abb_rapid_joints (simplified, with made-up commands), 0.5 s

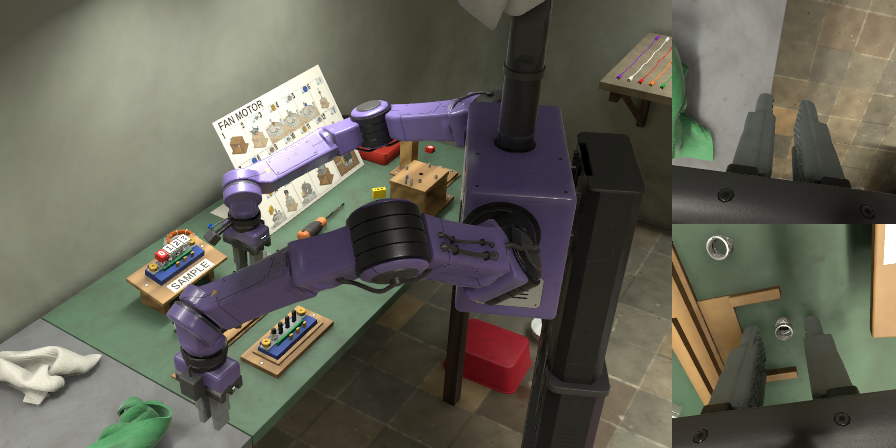R joints 72 28 94 74 47 98 -47, 575 -133 853, -1 0 -100, 90 -44 -1, 32. L joints 144 41 8 99 -33 -61 96, 496 385 960, 0 0 -100, -90 43 0, 19. Torso joints 783. Base. Camera 159 1236 1916, 13 -82 -55, -99 -15 -1
T_ROB_R: MoveAbsJ [72.3,27.6,93.9,73.7,46.7,97.9,-47.2], v10, fine, tool0;
T_ROB_R: g_MoveTo 32.4;
T_ROB_L: MoveAbsJ [143.5,41.4,7.5,99.4,-33.2,-61.4,95.7], v10, fine, tool0;
T_ROB_L: g_MoveTo 19.0;
Set_torso [783.0];
Set_base [0.0,0.0,0.0];

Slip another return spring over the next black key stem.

T_ROB_R: MoveAbsJ [71.0,27.1,93.7,72.6,46.6,96.2,-46.8], v30, fine, tool0;
